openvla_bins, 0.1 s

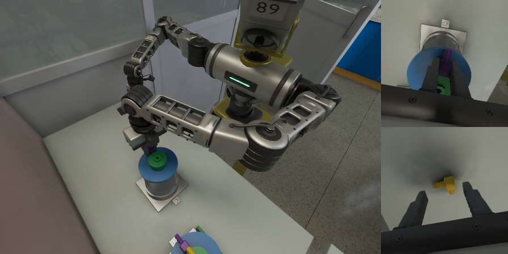R -260 -114 923, -3 66 75, 79 48 -38, 60. L -131 75 573, -4 65 76, 76 -47 44, 18. Base. Camera 684, 4 -66 -75

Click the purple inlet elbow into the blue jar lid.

128 128 128 128 128 128 139 128 130 130 128 128 128 0 128 128 128
